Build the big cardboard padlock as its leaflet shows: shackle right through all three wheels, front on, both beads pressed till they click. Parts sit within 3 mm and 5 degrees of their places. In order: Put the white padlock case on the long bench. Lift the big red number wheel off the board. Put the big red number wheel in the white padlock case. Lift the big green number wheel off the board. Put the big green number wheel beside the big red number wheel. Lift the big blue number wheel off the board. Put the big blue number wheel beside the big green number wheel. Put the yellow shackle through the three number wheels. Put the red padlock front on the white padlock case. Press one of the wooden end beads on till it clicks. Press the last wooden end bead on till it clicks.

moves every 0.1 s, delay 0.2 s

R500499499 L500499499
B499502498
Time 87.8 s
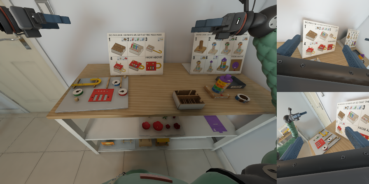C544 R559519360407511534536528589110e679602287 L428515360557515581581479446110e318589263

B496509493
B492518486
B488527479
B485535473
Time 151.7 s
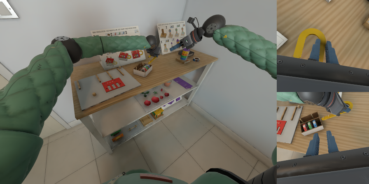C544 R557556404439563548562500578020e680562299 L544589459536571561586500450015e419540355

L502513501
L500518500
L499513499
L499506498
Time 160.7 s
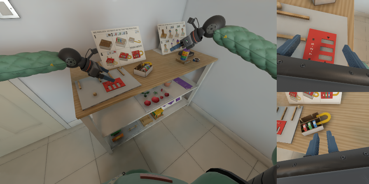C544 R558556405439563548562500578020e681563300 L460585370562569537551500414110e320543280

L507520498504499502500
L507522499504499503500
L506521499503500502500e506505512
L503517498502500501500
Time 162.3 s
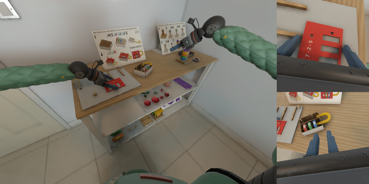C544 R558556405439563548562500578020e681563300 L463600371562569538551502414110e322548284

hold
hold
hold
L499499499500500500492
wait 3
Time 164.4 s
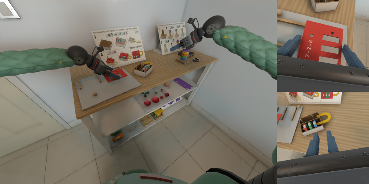C544 R558556405439563548562500578020e681563300 L469582376560569541556500417107e327539291

L548488541501486500500e551485556
L548488540501486500500e553490553
L547489540501486500500e557492550
L548490541501486500500e560491547
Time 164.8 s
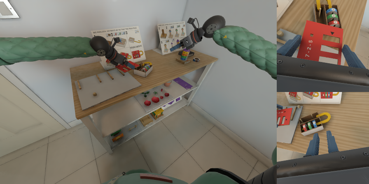C544 R558556405439563548562500578020e681563300 L489576394551569551571500430107e345531314

L544495537501487500500e557496541
L533510528501490500500e545507532
L519523517501493499500e529516522
L507526507e515519513
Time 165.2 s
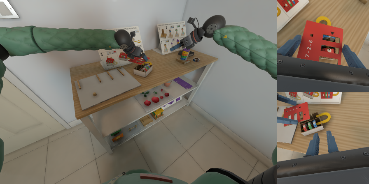C544 R557556405439563548562500578020e680562300 L508573410540569560583500445107e368527332

L500520501501499500500
L499510499
hold
hold
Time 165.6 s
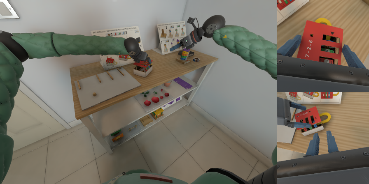C544 R557556404439563548562500578020e680562300 L513583415536569563587500450107e375532338

hold
hold
hold
L498498498
L498498498
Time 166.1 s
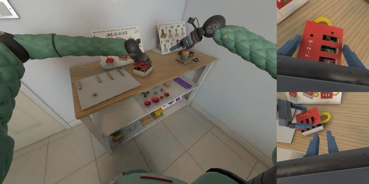C544 R557556404439563548562500578020e680562300 L514583415536569563587500450107e375532338

hold
hold
L499499499
L499501499
L499503499
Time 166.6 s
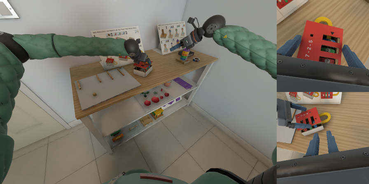C544 R557556404439563548562500578020e680562300 L513583415536569563587500450107e375532338

L500505499
L500505498500500499500
L500504498
L499504499
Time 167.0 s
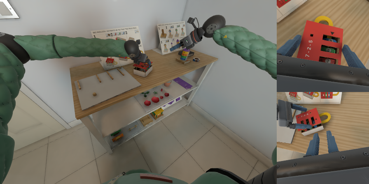C544 R557556404439563548562500578020e680562300 L513585415536569563587500450107e375533338

L499504499
L499504499
L499505499
L499505499
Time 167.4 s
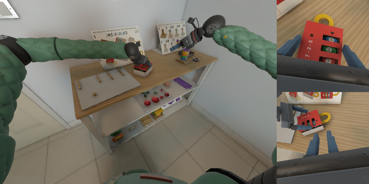C544 R557556404439563548562500578020e680562300 L513587415537568563587500450107e375535338

L499504499e505502503
L499504499e505502503
Le504505503
hold
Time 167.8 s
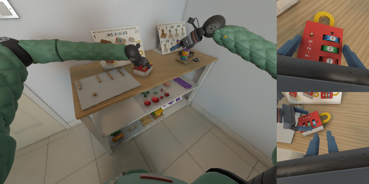C544 R557556404439563548562500578020e681562300 L513590415537568563587500450107e375537338

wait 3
L500499499
hold
hold
L500499499
hold
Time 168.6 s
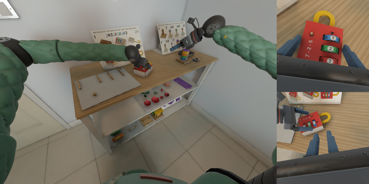C544 R557556404439563548562500578020e681562300 L514591415537568563587500450107e375537339

L500499499500500500510
hold
L499498499
L499492499
L499485499
L498477497500501500500e502489499
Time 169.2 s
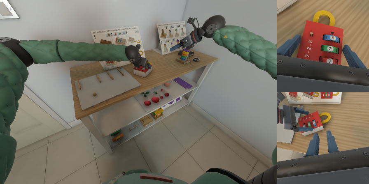C544 R557556404439563548562500578020e680562300 L514591415537568563587500450110e375537339

L494472494500502500500e496486495
L480474482500505500500e479490485
L465485469500509500500e459498473
L453492460500513500500e449500463
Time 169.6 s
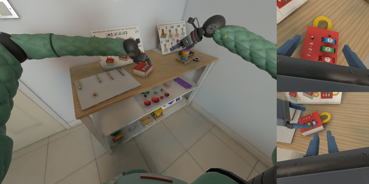C544 R557556404439563548562500578020e680562299 L513583414537568563586500449110e373532337

L450496457499515500500
L450497455499515500500
L451497455499514501500e450508451
L450497455499515501500e453507447
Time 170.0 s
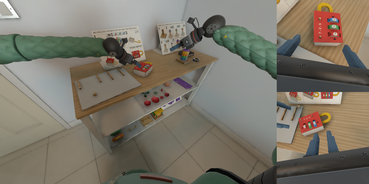C544 R557556404439563548562500578020e681562300 L493579397548569554574500433110e353531321

L449497454499515500500e455510443
L448498454499515500500e456516440
L449498454499515501500e461517440
L449498454499515501500e466519439
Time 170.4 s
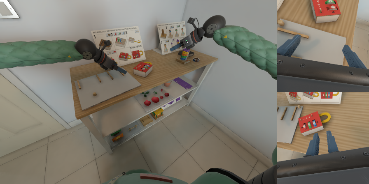C544 R558556405439562548562500578020e681563300 L472578378558570542559500419110e332534298

L449497454499515501500e469521437
L450498455499515500500e475520438
L451500456499515500500
L460508462499513500500
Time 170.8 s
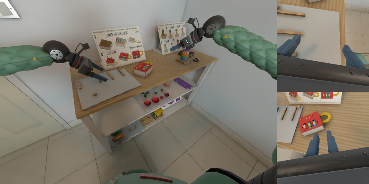C544 R558556405439563548562500578020e681563300 L451577359565570529541500409110e317541271

L471518471499510501500
L487523485
L498521495
L502512499500501500500
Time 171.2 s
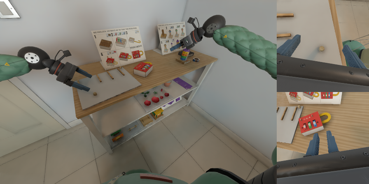C544 R558555405439563549562500578020e681563301 L437582346568571518525500403110e310548248

hold
hold
hold
hold
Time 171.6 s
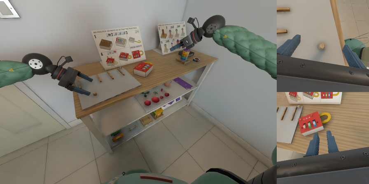C544 R558555405439563548562500578020e681563300 L437586345568571517524500403110e310550247

hold
L501499500
hold
hold
L501499499
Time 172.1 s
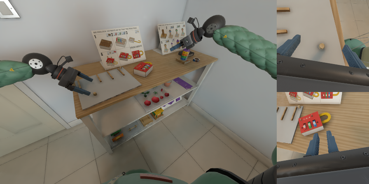C544 R558555405439563548562500578020e681563301 L437586345568571517524500403110e310550247

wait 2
L500498499500500500460
L500498499500500500460
L500499499500500500460
L500499499500500500460
L500499499500500500460
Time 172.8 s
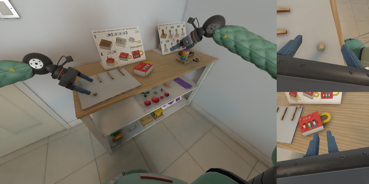C544 R558555405439563548562500578020e681563301 L437586345568571517524500403091e310550247

L500498499500500500465
hold
hold
L500500499
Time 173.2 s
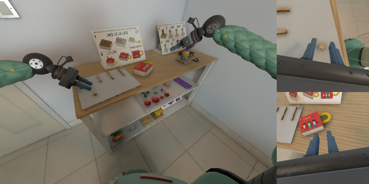C544 R558555405439563548562500578020e681563301 L437586345568571517524500403034e310550247

L501501499
L503505499
L506511498
L507517498
L507520498e502502510
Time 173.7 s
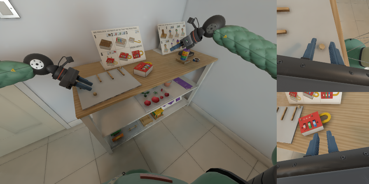C544 R558555405439563548562500578020e681563301 L438587345568571517524500403034e310550248

L504519499e502502509
L502516499e500502505
L500511499
L500504499
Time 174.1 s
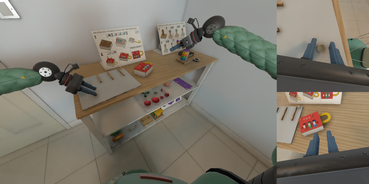C544 R558556405439563548562500578020e681563300 L440596345569571517524499403034e310552250

hold
hold
L500499499500500500466
hold
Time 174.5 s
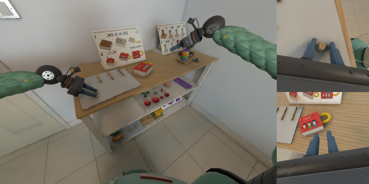C544 R558556405439563548562500578020e681563300 L440599345568571517524500403034e310552250

hold
hold
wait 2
L500497499
L500493499
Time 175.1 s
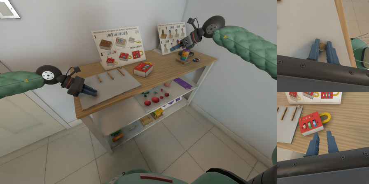C544 R558556405439563548562500578020e681563300 L440599345569571517524499403019e310552250

L500487499
L501475500
L503464502
L511461510
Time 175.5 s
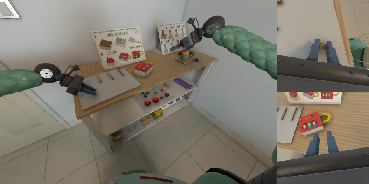C544 R558556405439563548562500578020e681563300 L440596345568571517524499403019e310552250

L521463521e511484540
L532475534e517481556
L540486544
L544494547
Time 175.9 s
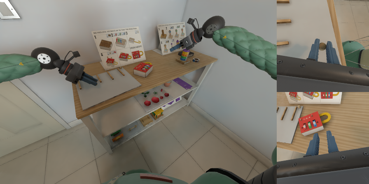C544 R558556405439563548562500578020e681563301 L446581352568571516524499403019e312548258

L543493546
L542493545e535488562
L543494546e537488559
L544494547
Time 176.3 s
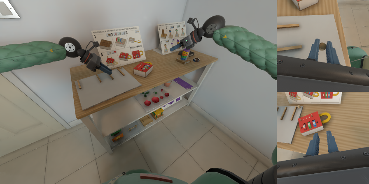C544 R558556405439563548562500578020e681563300 L464578371568571516524499403019e323541284

L542495547
L542494548
L541496545e545498548
L533506536e538502538
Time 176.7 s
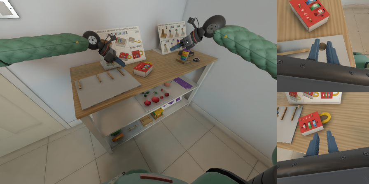C544 R558556405439563548562500578020e681562300 L483575391568571516524499403019e339536308

L523517526
L511522514
L502519505
L499510499
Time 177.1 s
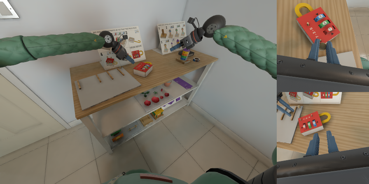C544 R557556404439563548562500578020e681562300 L495580405568571516524499403019e353536323

hold
hold
hold
hold
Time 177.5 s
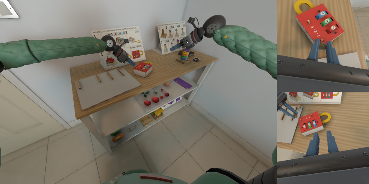C544 R557556404439563548562500578020e681562300 L496584406568571517524500403019e354539324

hold
L498499499
L497499499
hold
hold
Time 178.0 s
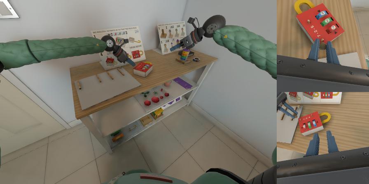C544 R557556404439563548562500578020e681562300 L496584406568571517524499403019e354539324

hold
L501498499
L503498499
L504499500
L505499500
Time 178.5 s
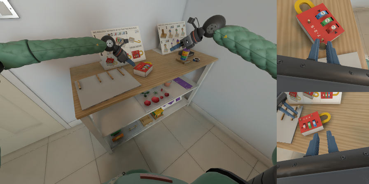C544 R557556404439563548562500578020e681562300 L496584406568571517524499403019e354539324

L505499500
L505498500
L505498500
L505499500
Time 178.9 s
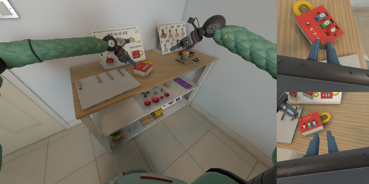C544 R557556404439563548562500578020e681562299 L498584406568571517524500403019e356539325

L505500500
L504501500
L504501500
L503502500
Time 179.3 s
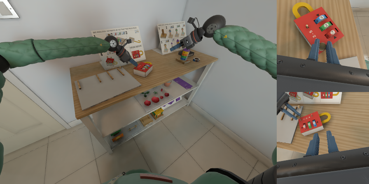C544 R557556404439563548562500578020e681562300 L501584407568571517524499403019e357539327

L502503500
L500504500
L499504499
L499505499
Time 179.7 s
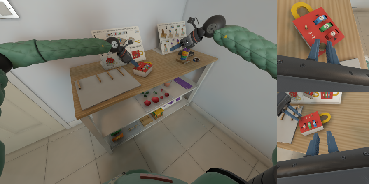C544 R557556404439563548562500578020e681562300 L502586407568571517524499403019e359539328

L499502499
hold
hold
L499501499
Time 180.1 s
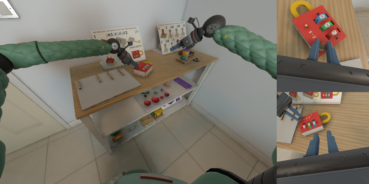C544 R557556404439563548562500578020e681562299 L502588407568571517524499403019e359540328

L499504499
L499505499e503504503
L499506499
L499508499
L499510499
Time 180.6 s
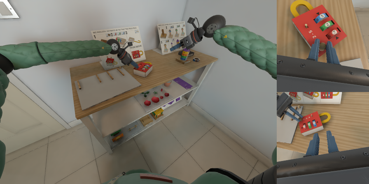C544 R557556405439563548562500578020e681562300 L502589407569570517524500403019e359541328

hold
hold
hold
L500505499499500501512
